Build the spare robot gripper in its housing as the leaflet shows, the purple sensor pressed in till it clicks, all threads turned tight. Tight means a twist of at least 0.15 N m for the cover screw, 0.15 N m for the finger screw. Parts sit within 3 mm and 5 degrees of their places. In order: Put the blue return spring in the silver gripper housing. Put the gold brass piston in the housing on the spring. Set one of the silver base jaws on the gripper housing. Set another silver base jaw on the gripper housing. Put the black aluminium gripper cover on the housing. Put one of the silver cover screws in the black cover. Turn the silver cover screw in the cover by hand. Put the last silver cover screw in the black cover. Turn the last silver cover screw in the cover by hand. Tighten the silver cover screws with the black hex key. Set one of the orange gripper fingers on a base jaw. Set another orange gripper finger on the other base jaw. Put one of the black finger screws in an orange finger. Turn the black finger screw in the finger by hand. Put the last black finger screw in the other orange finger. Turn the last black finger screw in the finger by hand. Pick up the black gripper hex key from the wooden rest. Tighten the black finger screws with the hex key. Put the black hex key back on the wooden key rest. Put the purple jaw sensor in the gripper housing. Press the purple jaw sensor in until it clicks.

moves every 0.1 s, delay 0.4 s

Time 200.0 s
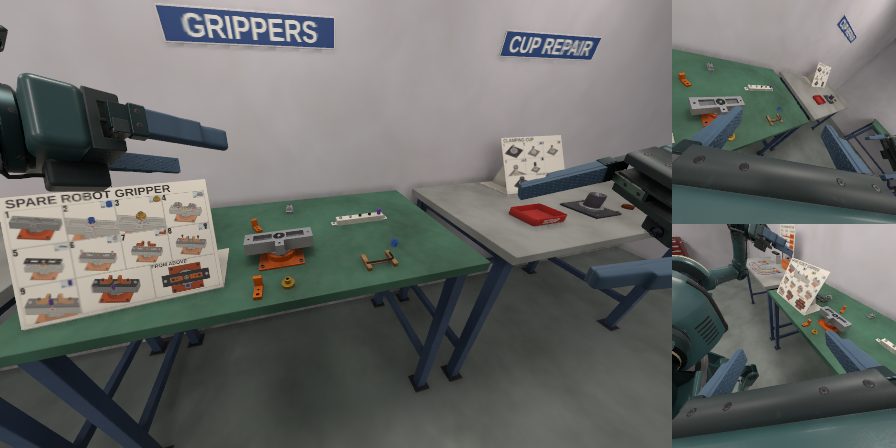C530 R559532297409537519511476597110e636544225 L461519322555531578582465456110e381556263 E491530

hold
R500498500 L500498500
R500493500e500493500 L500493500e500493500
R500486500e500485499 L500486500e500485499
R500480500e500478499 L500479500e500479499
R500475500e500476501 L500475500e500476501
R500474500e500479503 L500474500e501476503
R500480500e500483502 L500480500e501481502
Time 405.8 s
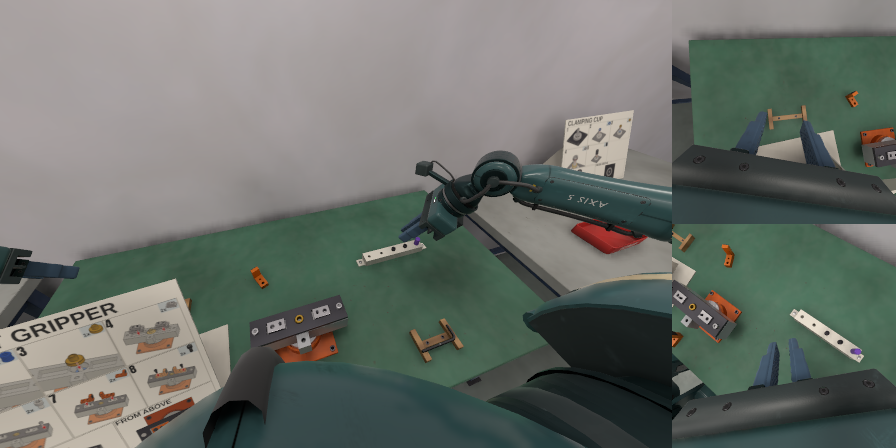C543 R545597339455587520541500591015e628546282 L382586306501587550600499500047e371539204 E483543

hold
hold
hold
hold
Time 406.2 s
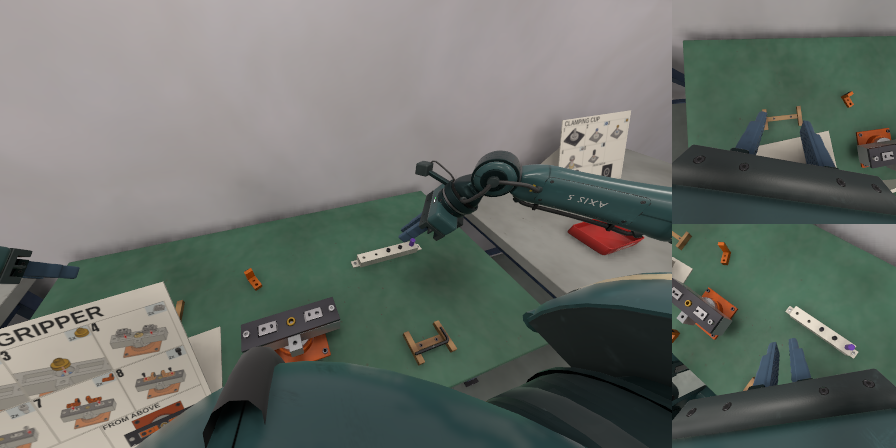C543 R545597339455587520541500591015e627546282 L382586306501587550600499500047e371539204 E483543

R494502500500501500503
R486504500500501500505
R476507500500502501500
R467509500500504501503
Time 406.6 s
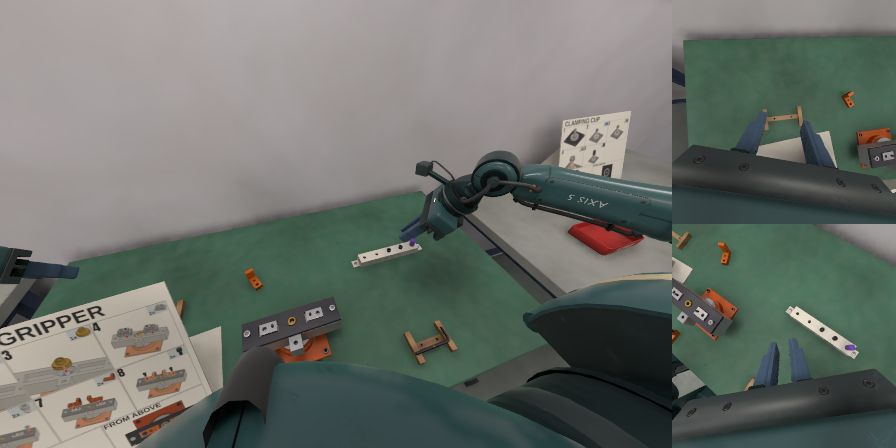C543 R545597339455587520541500591015e628546282 L382586306501587550600499499047e371539204 E483543

R457512500500505501500
R451513501501505501503
R449513501501505501500
R449514500500506501500
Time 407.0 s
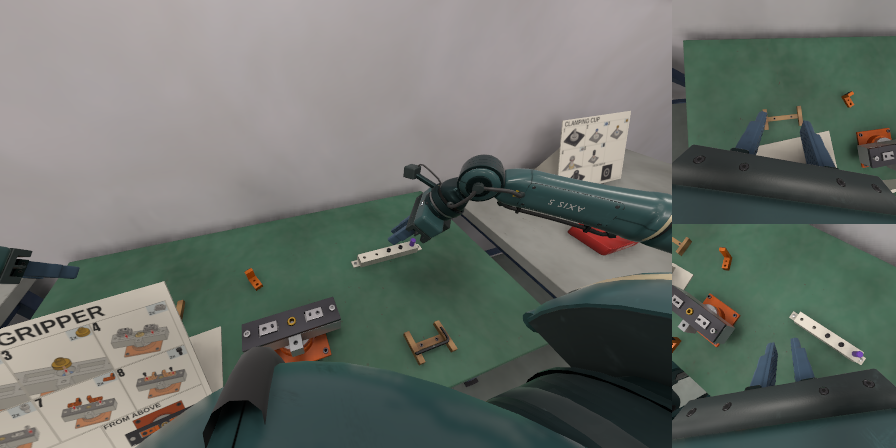C543 R535600340455587522545500590023e623552289 L382586306501587550600499500047e371539204 E483543

R449514500500506501500
R449514500501505501505
R449513500501505501500e453522521
R449514500500506501503e451518519
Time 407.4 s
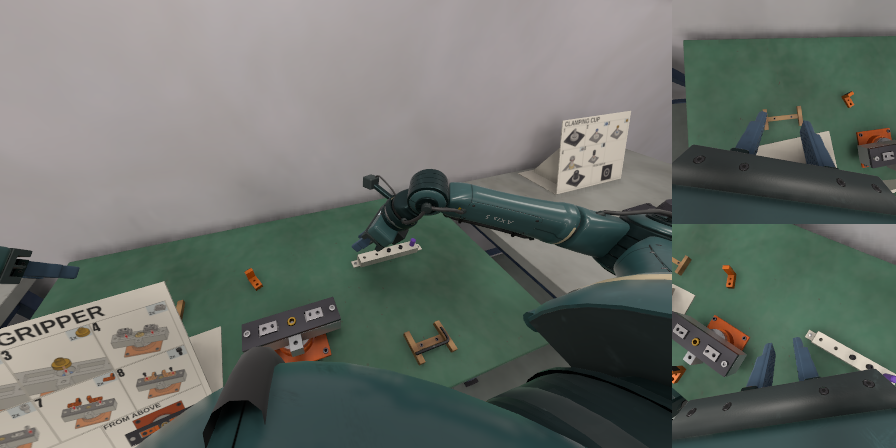C543 R514606340456586526551500586026e608566303 L382586306501587550600499500047e371539204 E483543

R449514500500506501500
R449514500501505501500
R450514500501505501500
R450514500501505501505
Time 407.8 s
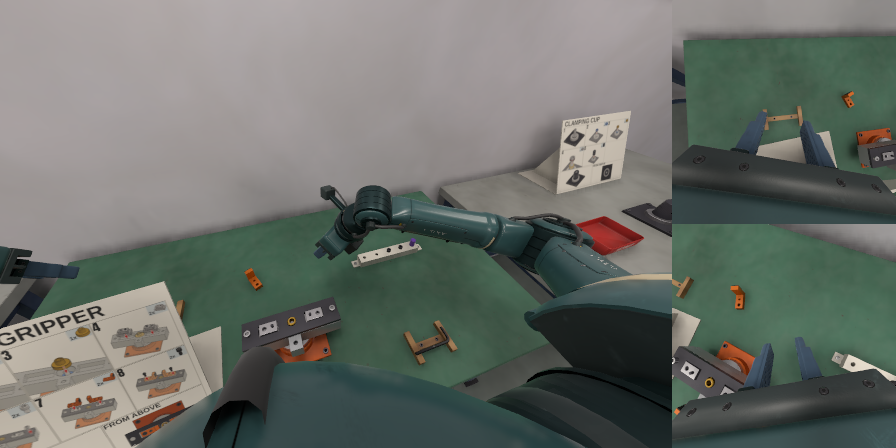C543 R492612341458586530558500581034e588575312 L382586306501587550600499500047e371539204 E483543

R450514500500505501500
R450515500500505501500
R454516500501505500500
R460518500501505500500
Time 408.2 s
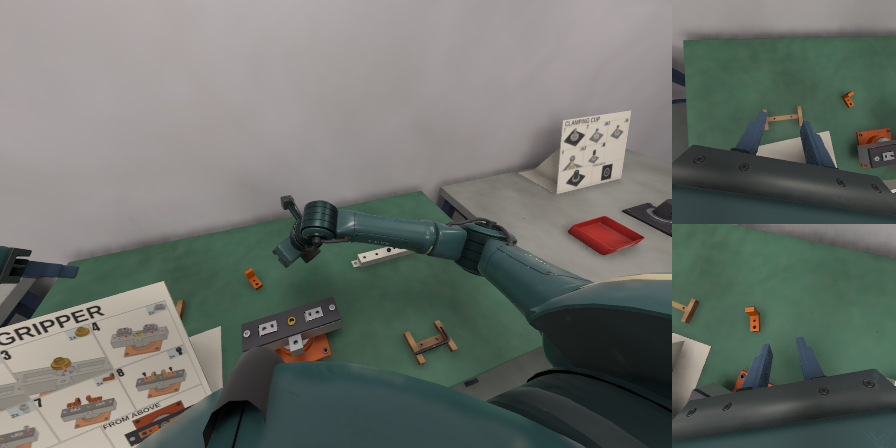C543 R473617341459585534564500577038e571580315 L382585306501587550600499500047e371539204 E483543

R470518501500505501500
R480518500500504501500
R490515500
R496511501
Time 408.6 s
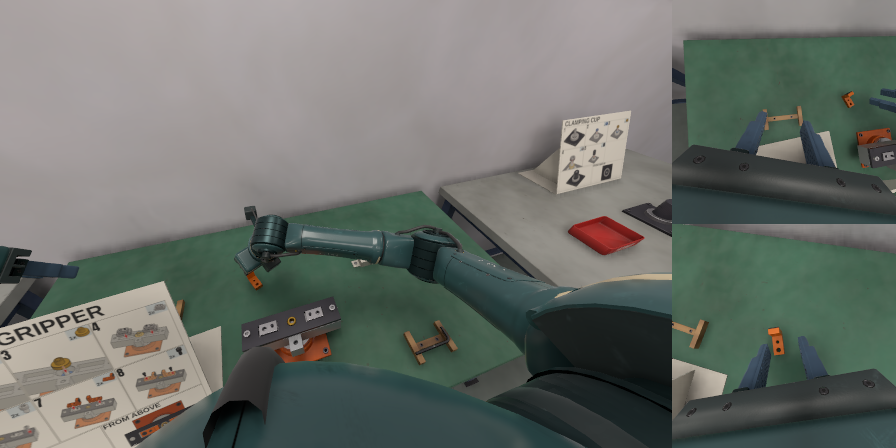C543 R450625341462584538570499571039e544584313 L382586306501587550600499500047e371539204 E483543

R500506501
hold
hold
R500500500500501500500
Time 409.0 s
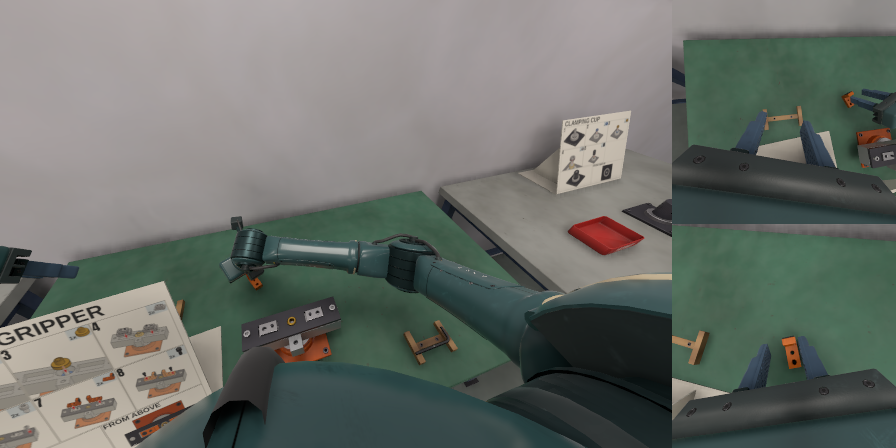C543 R444631342463584540573500568039e538586310 L382586306501587550600499500047e371539204 E483543

hold
hold
R501502500
R502505501
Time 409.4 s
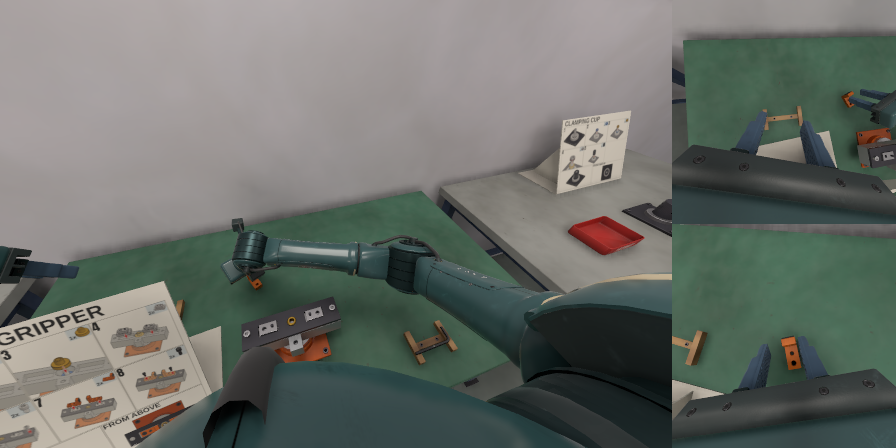C543 R444632342463584540573500568039e538586310 L382586306501587550600499499047e371539204 E483543

R502509502
R502513502
R502515501
R502516501
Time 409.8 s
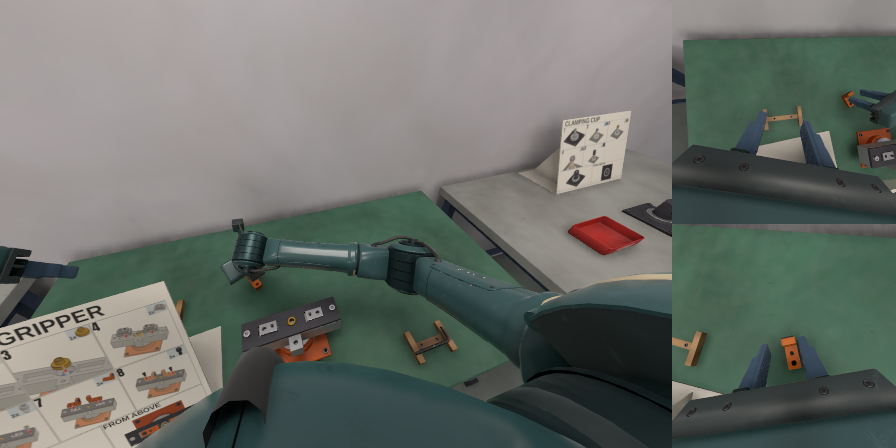C543 R445633342463584540573500568039e538587310 L382586306501587550600499500047e371539204 E483543

R501515501
R500513500
R500509500
R500505500
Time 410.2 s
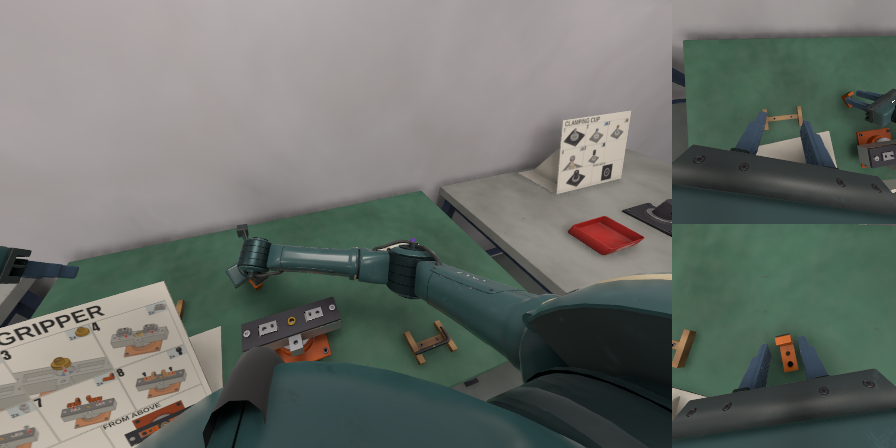C543 R445639343463584540573500568039e539589308 L382586306501587550600499500047e371539204 E483543

R500503500
R500501500
hold
R500500500500500501461
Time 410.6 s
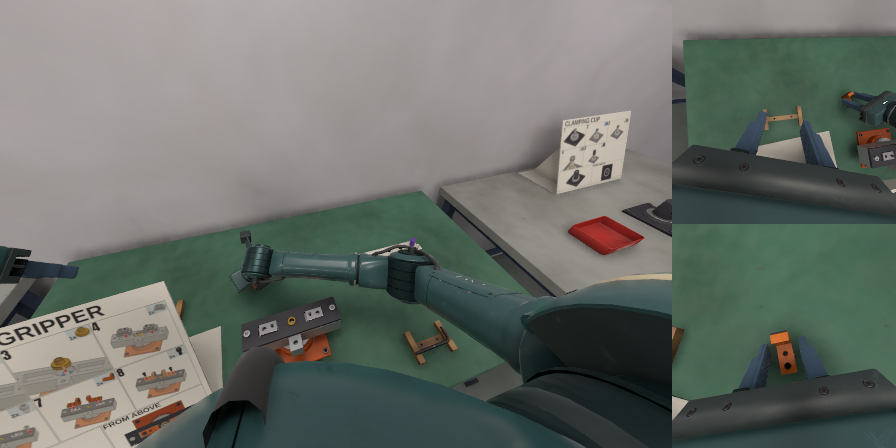C543 R446643343463584540573500568039e539590307 L382586306501587550600499500047e371539204 E483543

hold
R501500500500500500500
hold
hold
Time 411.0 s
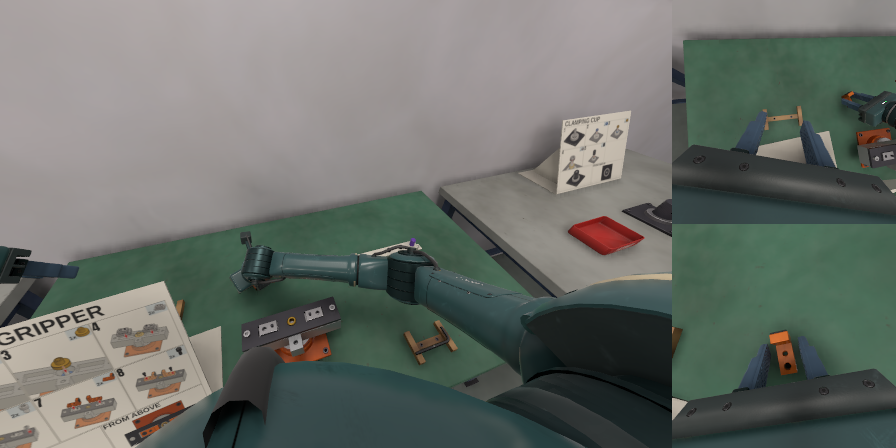C543 R445643343463584540573500568038e539590307 L382586306501587550600499499047e371539204 E483543

hold
hold
hold
hold
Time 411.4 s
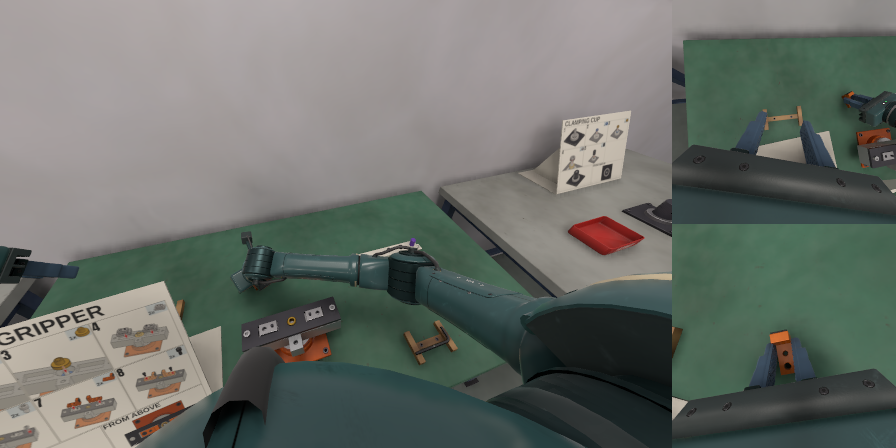C543 R446644343463584540573500568021e539590307 L382586306501587550600499499047e371539204 E483543

hold
R499499500
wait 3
R500496500
R501490499500499500500
R503483497500497500500
R506476494500494500500
R510470491500490500500
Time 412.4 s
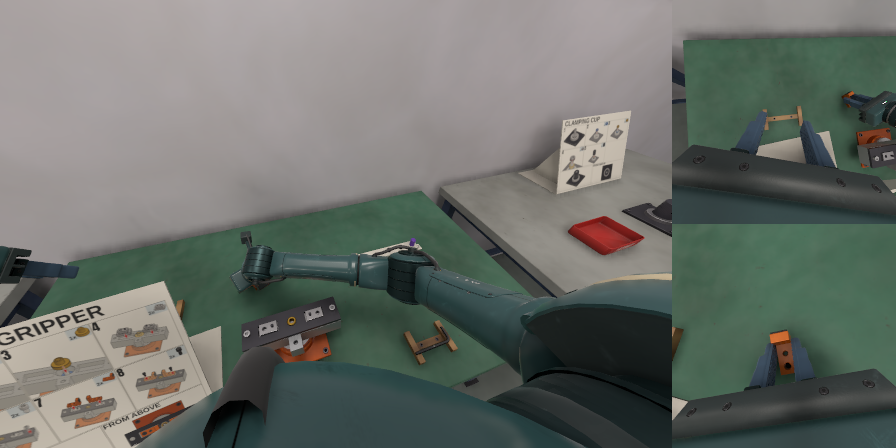C543 R445643343463584540573500568021e539590307 L382586306501587550600499499047e371539204 E483543

R514467487500486500500
R517465485501484500500
R519465483500482500500
R520466482500481500500
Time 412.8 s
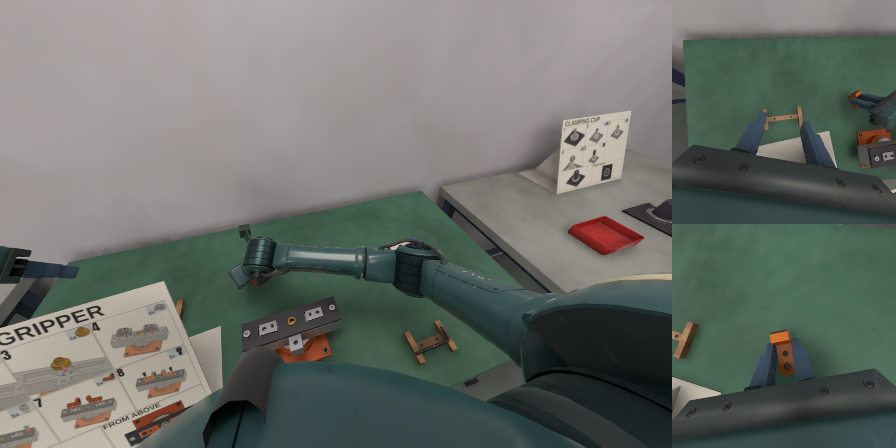C543 R448633340459584536567500574021e544587311 L382586306501587550600499499047e371539204 E483543

R521469480500481500500
R523476478500481499500
R526483476500481499500
R529490474500481500500
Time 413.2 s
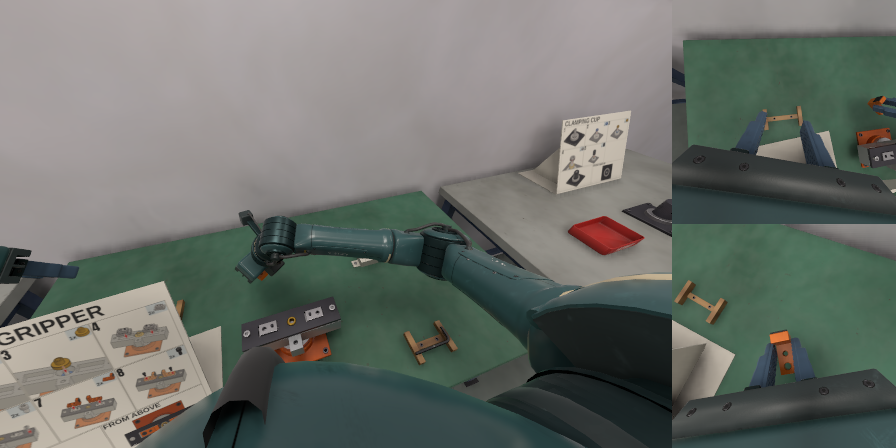C543 R456618333451583525546500589021e556581316 L382586306501587550600499499047e371539204 E483543

R532496472500481500500
R534499471500481500500
R534501471500481500500
R532504472499481500500e533493491
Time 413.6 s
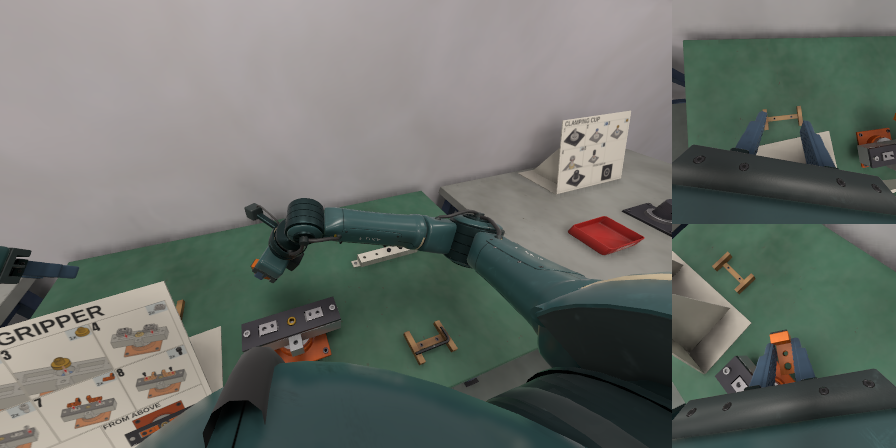C543 R467610322446584511519499598021e569577317 L382586306501587550600499499047e371539204 E483543

R529507475499482500500e528492491
R522510480500484500500
R515512486500487500500
R508512493500491499500
